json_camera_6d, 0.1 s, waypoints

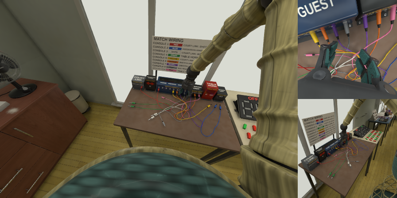R 304 -37 854, -1 67 74, 71 53 -47, 64. Base. Camera 697, 0 -67 -74
{"arm": {"position": [0.304, -0.037, 0.854], "rotation": [0.709, -0.518, 0.479, 0.705, 0.527, -0.474], "gripper": 0.064}, "base": [0.000, 0.000, 0.000]}

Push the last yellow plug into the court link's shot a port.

{"arm": {"position": [0.338, -0.028, 0.848], "rotation": [0.737, -0.497, 0.457, 0.675, 0.539, -0.503], "gripper": 0.063}, "base": [0.000, 0.000, -0.001]}
